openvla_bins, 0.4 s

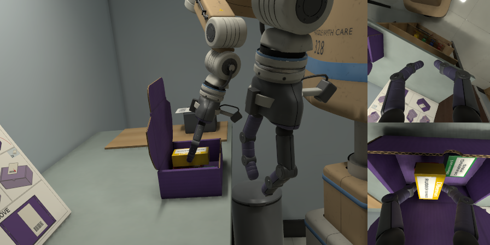R 21 76 882, -30 91 28, -12 25 -96, 44, tips 0 -30 146, 0 31 146. L 107 77 485, -5 90 42, 35 41 -84, 21, tips 0 19 146, 0 -19 146. Base. Camera 344, -11 -96 -24

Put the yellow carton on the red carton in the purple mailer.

128 130 128 128 128 128 60 128 121 129 128 136 131 128 128 128 128 128 128 43 128 128 128 128 128 128 128 128 128
